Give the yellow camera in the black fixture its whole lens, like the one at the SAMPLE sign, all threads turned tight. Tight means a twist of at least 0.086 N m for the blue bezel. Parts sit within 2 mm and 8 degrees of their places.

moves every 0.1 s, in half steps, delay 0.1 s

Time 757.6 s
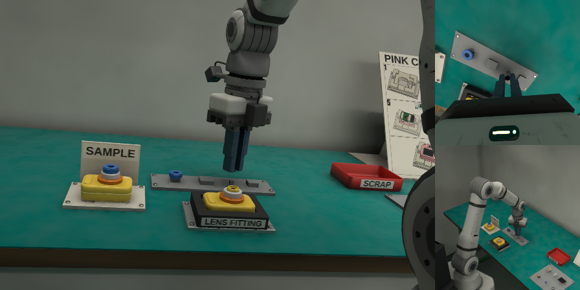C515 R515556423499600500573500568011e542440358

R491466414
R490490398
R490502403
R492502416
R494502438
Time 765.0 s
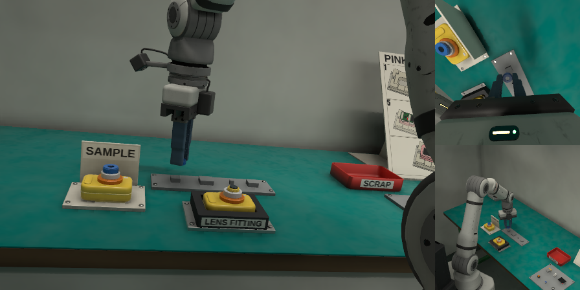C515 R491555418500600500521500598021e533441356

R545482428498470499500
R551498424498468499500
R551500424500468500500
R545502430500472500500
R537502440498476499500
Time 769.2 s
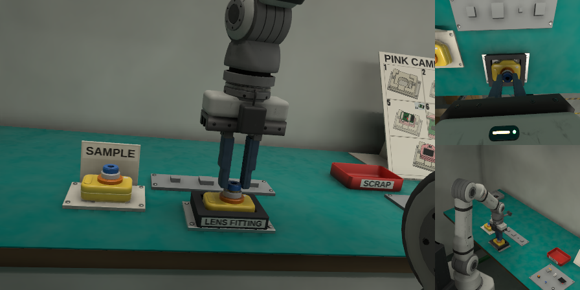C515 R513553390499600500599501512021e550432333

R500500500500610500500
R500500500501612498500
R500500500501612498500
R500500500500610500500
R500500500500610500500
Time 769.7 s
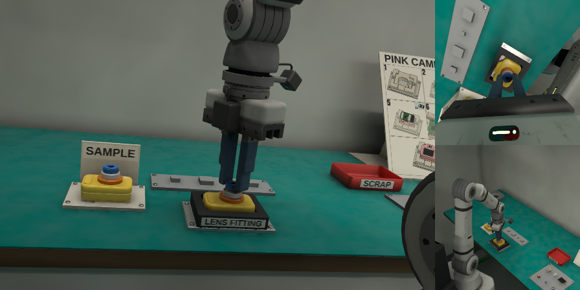C515 R513553390500600500562500421021e549432333

R500500500500612500500
R500500500500612500500
R500500500500610500500
R500500500501610498500
R500500500501604498510
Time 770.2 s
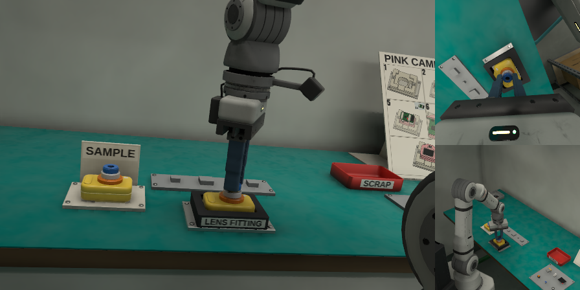C515 R513553390500600500465500406021e549432333

R500500500500566500508
R500500500500524500500
R500500500500504500500
hold
hold
R501500498500456500500
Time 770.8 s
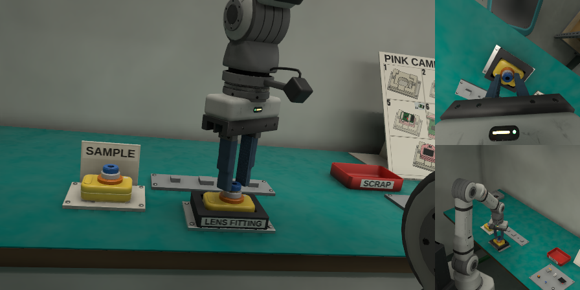C515 R513553390500600500431500428029e549432333

R500500500500410500500
R500500500500392500500
R500500500500392500500
R500500500500392500500
R500498500499392502500
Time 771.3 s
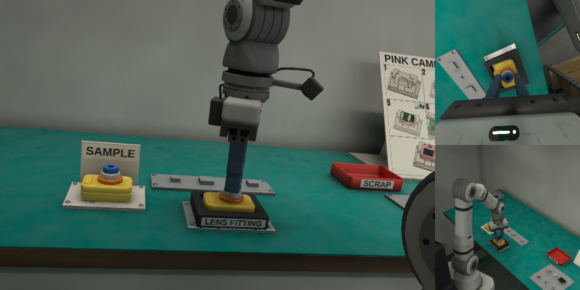C515 R513553390500600501496501400029e549432333

R500498500499392502500
R500500500500392500500
R500500500500392500500
R500500500498390499500
R500500500498392499500
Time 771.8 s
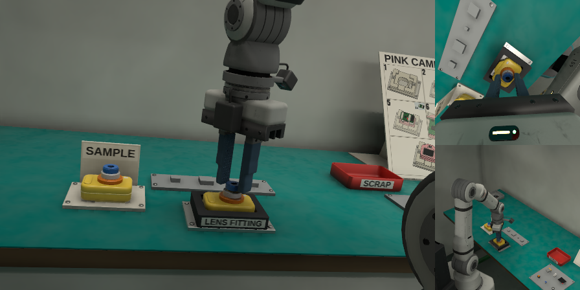C515 R513553390500600501582501443029e549432333

R500500500500392500500
R500500500500392500500
R501498498500392500500
R500498500500392500500
R500500500499392502500
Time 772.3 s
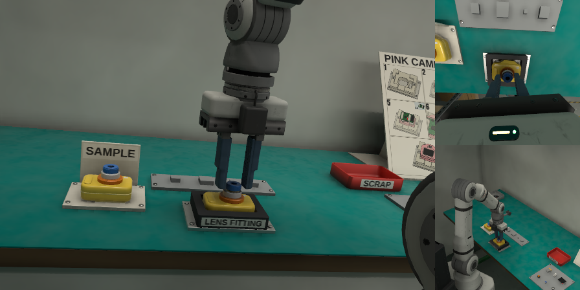C515 R513553390500600500592500539029e549432333

R500500500500392500500
R500500500500390500500
R500498500500390500500
R502500501500392500500
R500500500500392500500
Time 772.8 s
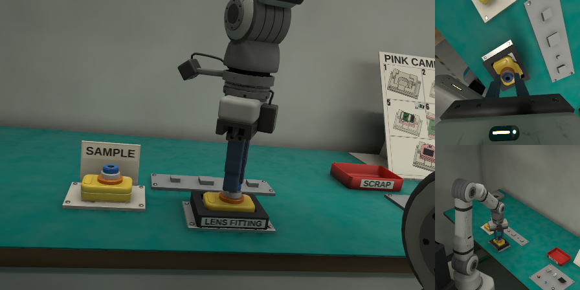C515 R513553390500600500516500599029e549432333

R500500500498392499500
R500500500500392500500
R500500500500392500500
R501498498500392500500
R500498500500392500500
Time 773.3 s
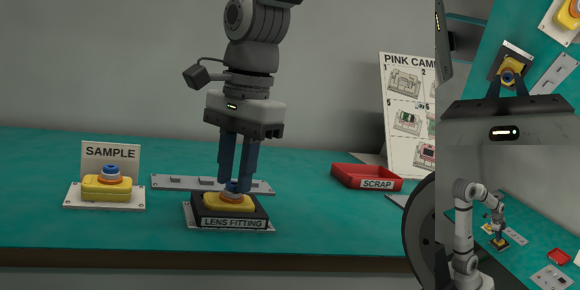C515 R513553390500600500425500566029e549432333

R500500500499392502500
R500500500499396502500
R500500500500420500500
R500498500500450500487
R500500500500474500500
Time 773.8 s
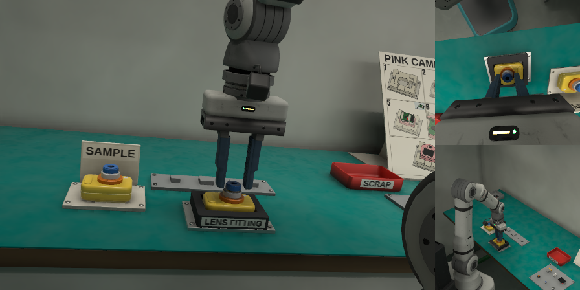C515 R513553390500600500402500480029e549432333

R502500501500488500500
R500500500
R500500500500500500492
hold
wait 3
R500500500500546500500
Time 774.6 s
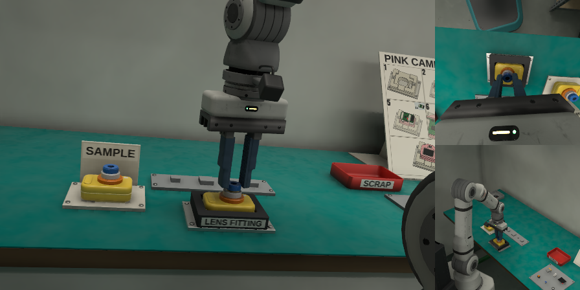C515 R513553390500600500405500468021e549432333

R500500500500592500500
R500500500500610500500
R500500500501612498500
R500500500501612498500
R500500500500612500500
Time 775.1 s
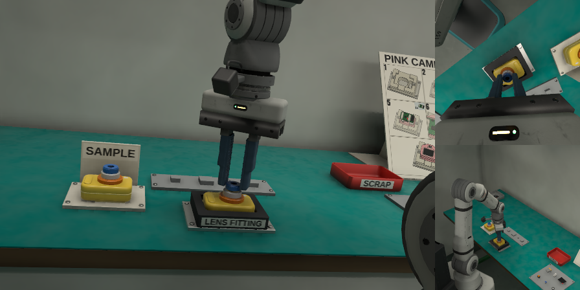C515 R513553390500600500409500541021e549432333

R502500501500612500500
R502500501500612500500
R500500500501610498500
R500500500501610498500
R500500500500612500500
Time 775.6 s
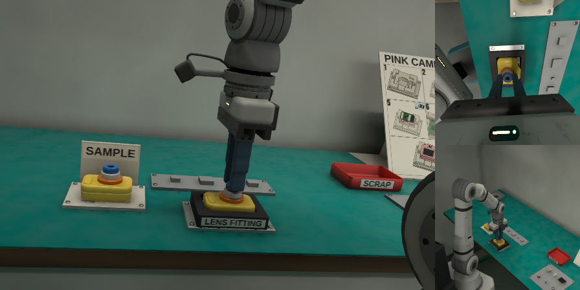C515 R513553390500600500488500599021e550432333

R500500500500612500500
R500500500500612500500
R500500500500612500500
R500500500500612500500
R500500500500612500500
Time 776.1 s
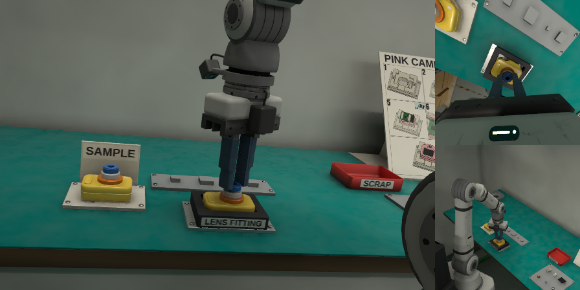C515 R513553390500600500580500560021e549432333

R500500500500610500500
R501500498500610500500
R501500498500612500500
R500500500500612500500
R500500500500612500500
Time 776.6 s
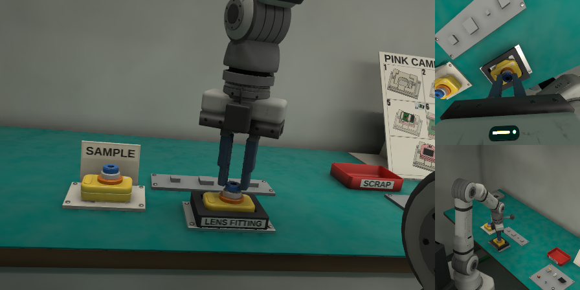C515 R513553390500600500593500463021e549432333

R500500500500612500500
R500500500500612500500
R500502500501612498500
R500502500501612498500
R500500500500610500500
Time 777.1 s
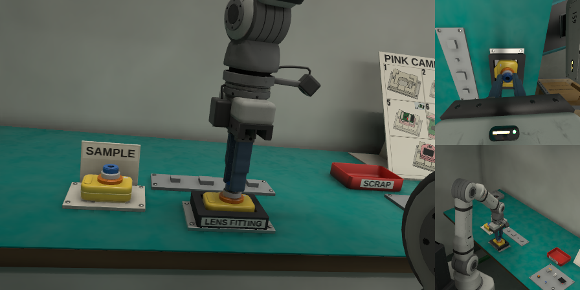C515 R513553390500600500515500401021e549432333

R500502500502610501500
R500502500503604499510
R500500500500566500508
R500500500500524500500
hold
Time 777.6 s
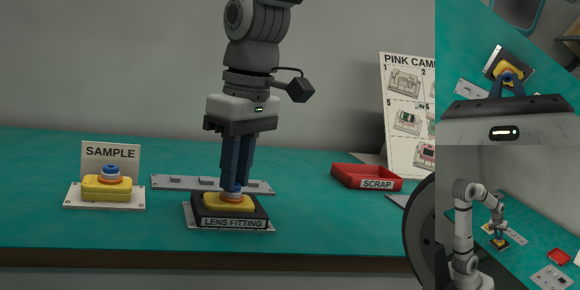C515 R513553390500600500432500427026e549432333

R500500500
hold
hold
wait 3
R500500500500456500500
R500500500500410500500
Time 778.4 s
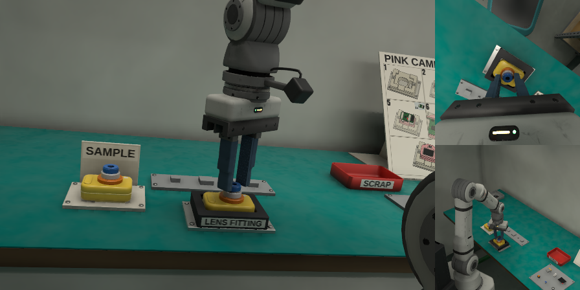C515 R513553390500600501433501425029e549432333

R500500500500392500500
R500500500498392499500
R500500500498392499500
R500500500499392502500
R500498500499392502500
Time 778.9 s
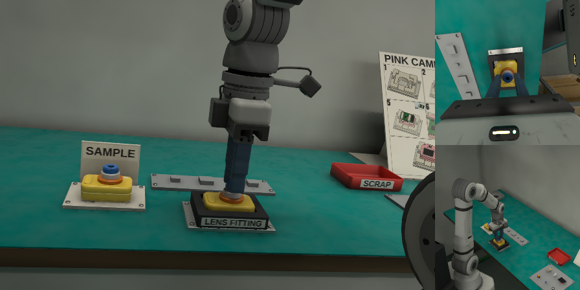C515 R513554390500600500526500403029e549432333

R500498500500392500500
R500500500500392500500
R500500500500392500500
R500500500500392500500
R500500500498390499500
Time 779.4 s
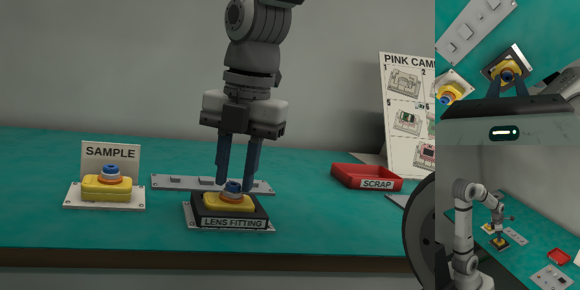C515 R513553390500600501595501470029e549432333

R501500498498390499500
R500500500500392500500
R500500500500392500500
R500500500500392500500
R500500500499392502500
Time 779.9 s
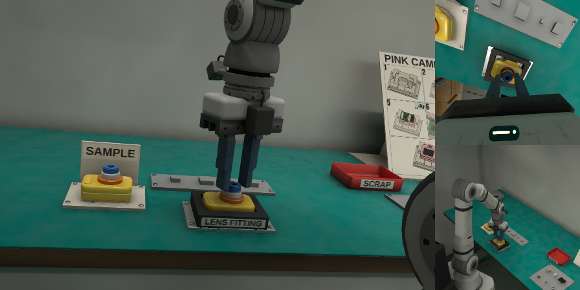C515 R513553390500600500576500565029e549432333

R500500500500392500500
R500500500500392500500
R500500500500392500500
R500498500500392500500
R500498500500392500500
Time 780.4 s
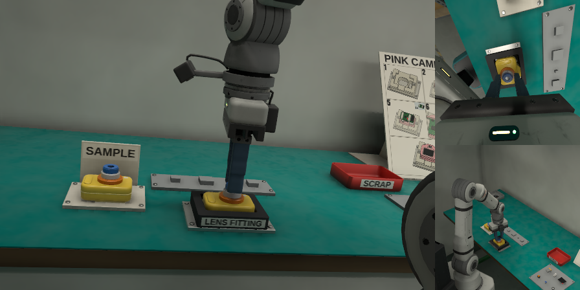C515 R513554390500600500486500599029e549432333

R500500500500390500500
R500500500500390500500
R500500500500392500500
R500500500500392500500
R500500500498392499500
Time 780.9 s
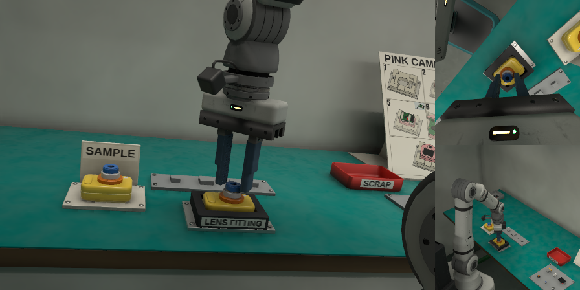C515 R513553390500600500409500541029e549432333

R500500500498396499500
R500500500499420502500
R500500500499450502487
R502498501500474500500
hold
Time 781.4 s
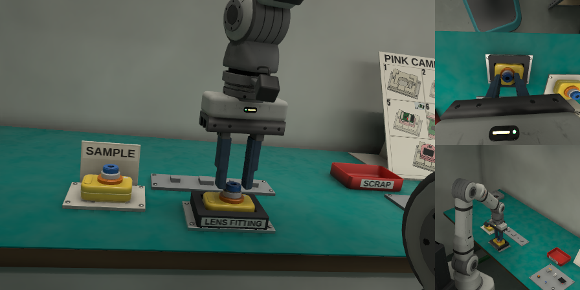C515 R513553390500600500404500471029e549432333

R500500500500498500500
hold
hold
R500500500502500501492
hold
hold
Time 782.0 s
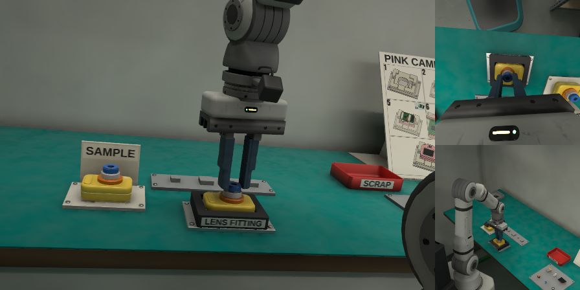C515 R513553390500600501405500468021e549432333

hold
R500500500500546500500
R500500500500592500500
R500500500500610500500
R500500500500610500500
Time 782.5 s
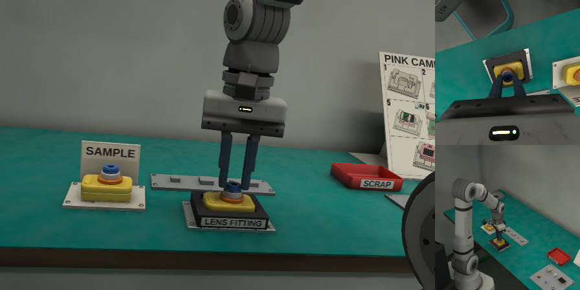C515 R513553390500600500400500501021e549432333

R500500500500610500500
R500500500500612500500
R500500500500612500500
R500500500500612500500
R500500500501612498500
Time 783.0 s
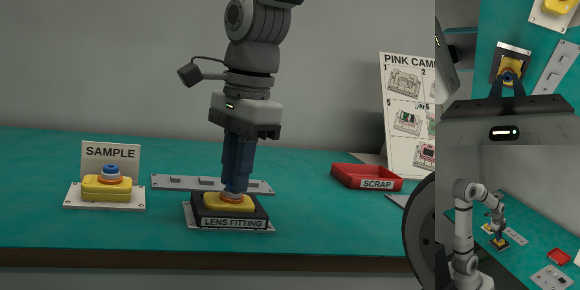C515 R513553390500600500458500591021e549432333

R500500500501610498500
R500500500500610500500
R500500500500612500500
R500500500500612500500
R500500500501612498500
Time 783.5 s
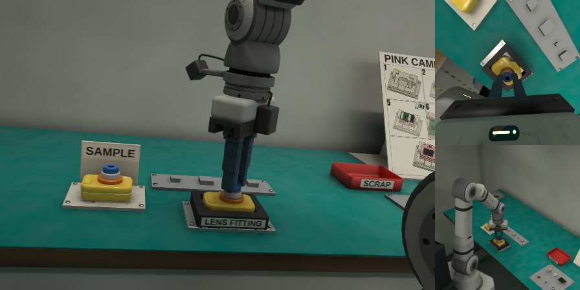C515 R513553390500600500557500582021e549432333

R500500500501612498500
R500500500500610500500
R500500500502610501500
R500500500501612498500
R500500500501612498500
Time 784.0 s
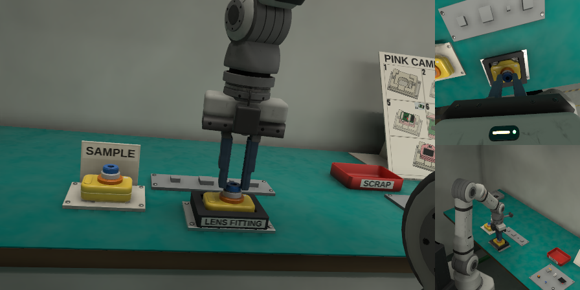C515 R513553390500600500600500493021e549432333

R500502500500612500500
R502502501500610500500
R502502501500610500500
R500500500501612498500
R500500500501612498500
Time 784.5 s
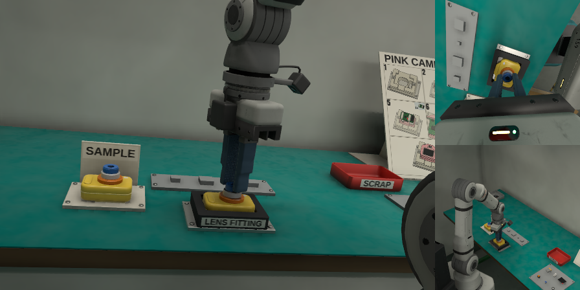C515 R513554390500600500546500411021e549432333

R500502500500612500500
R501502498500612500500
R501502498500612500500
R501502498500604500510
R500500500500566500508
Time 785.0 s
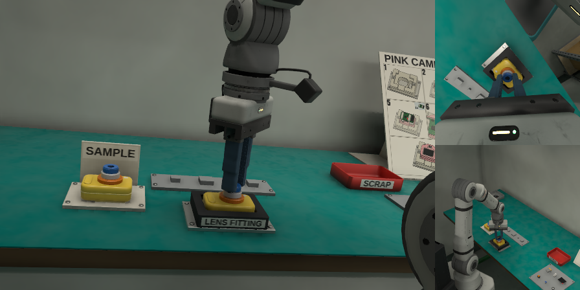C515 R513554390500600500455500411021e549432333

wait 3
R500500500
hold
hold
R500500500500456500500
R500500500500410500500
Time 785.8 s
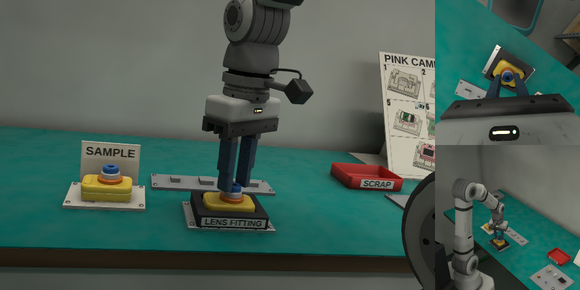C515 R513554390500600500432500427029e549432333

R500500500500392500500
R501500498500390500500
R501500498500390500500
R500500500500390500500
R499500502498390499500
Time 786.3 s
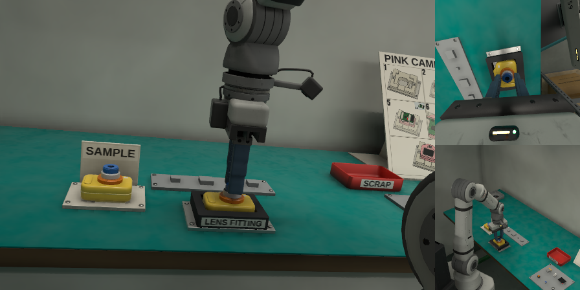C515 R513554390500600501518501402029e549432333

R500498500498390499500
R500498500499392502500
R500500500499392502500
R500500500500390500500
R500500500500390500500
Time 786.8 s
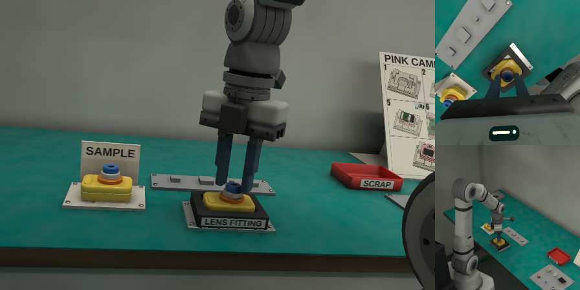C515 R513554390499600501593501463029e549432333

R501500498500390500500
R500500500498390499500
R500500500498392499500
R500500500500392500500
R500500500500390500500
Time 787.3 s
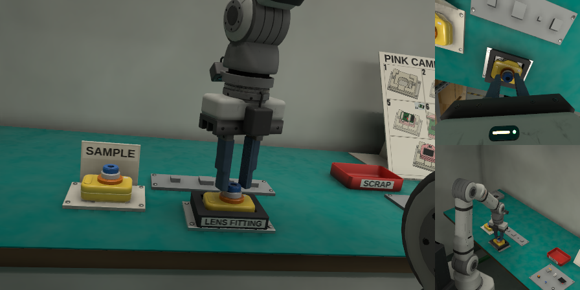C515 R513554390500600500580500560029e549432333

R500500500500390500500
R500500500500390500500
R500498500499390502500
R500498500499390502500
R502500501500392500500
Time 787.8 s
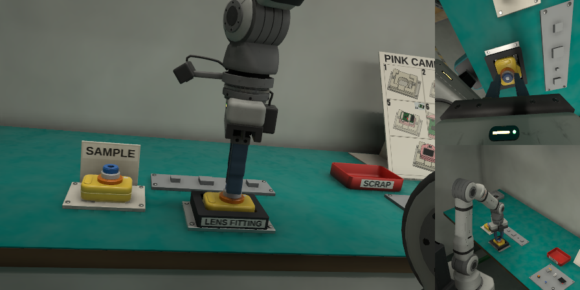C515 R513554390500600500491500600029e549432333

R502500501500392500500
R500500500500396500500
R500500500500420500500
R500500500500448500481
R500500500500474500500
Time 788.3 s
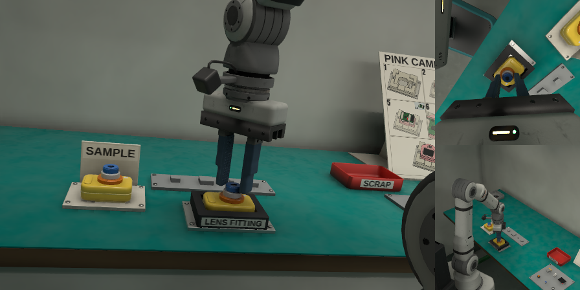C515 R513554390500600500415500553029e549432333

R500500500500490500500
hold
hold
R500500500500500500500
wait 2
R500500500500544500500
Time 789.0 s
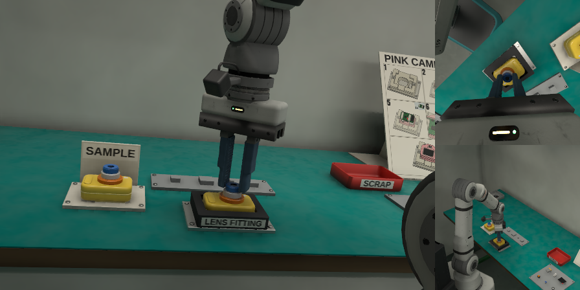C515 R513554390500600500409500541021e549432333

R500500500500588500500
R500500500500606500500
R500500500500608500500
R500500500500608500500
R500500500501608498500
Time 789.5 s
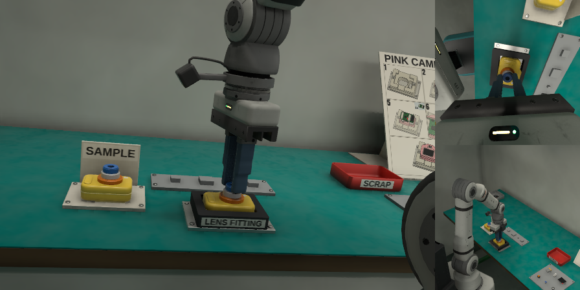C515 R513554390500600500459500591021e549432333

R500500500501608498500
R500500500500608500500
R500500500500608500500
R500500500500608500500
R500500500501608498500
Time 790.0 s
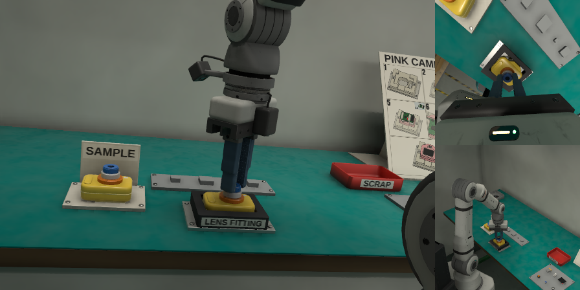C515 R513554390500600500563500578021e549432333

R500500500501608498500
R500500500500608500500
R500500500500608500500
R500500500500608500500
R500500500501608498500
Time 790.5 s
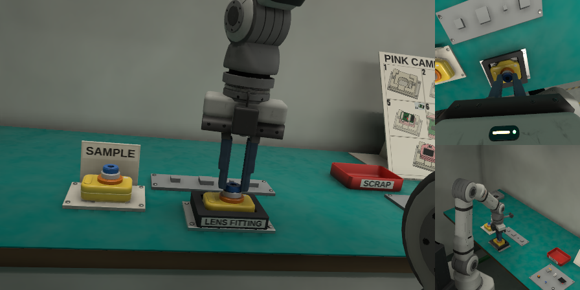C515 R513554390500600500599500489021e549432333

R500500500500608500500
R500500500500604500500
R500500500500590500500
R500500500501574498500
R502500501500558500500
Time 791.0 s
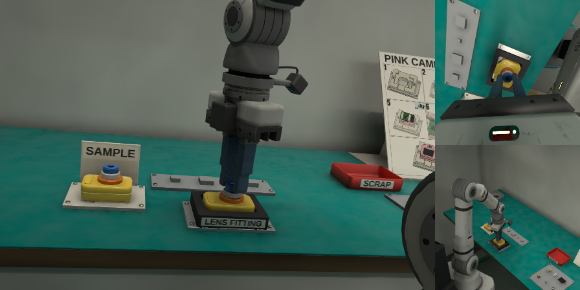C515 R513554390500600500553500415021e549432333

R500500500500544500500
R500500500500526500500
hold
hold
R500500500500502500513
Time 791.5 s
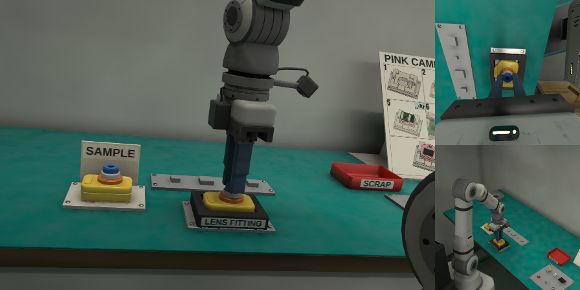C515 R513554390500600500530500405021e549432333

hold
hold
hold
R500496500
R500480500
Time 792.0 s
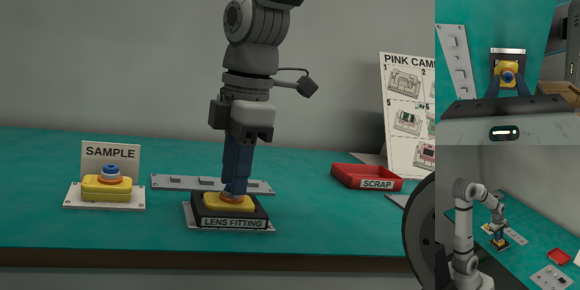C515 R513554390500600500529500404034e549432333

R500460500500500500526
R501436498
R500420500
R500414500
R499418502
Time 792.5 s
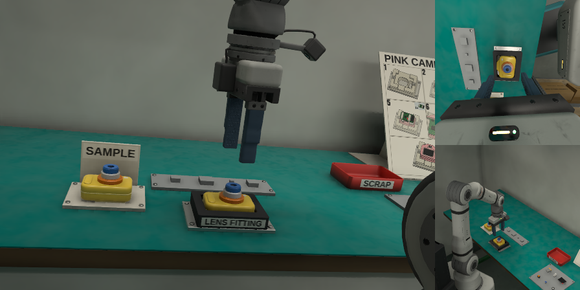C515 R513539390500600500529500404060e554431325

R499436502
R500458500
R500480500
hold
hold
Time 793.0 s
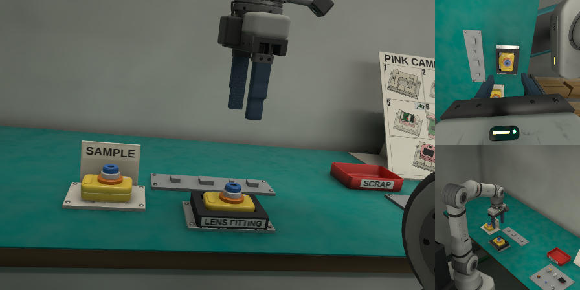C515 R513526390500600500529500404060e558430319

hold
hold
hold
hold
hold
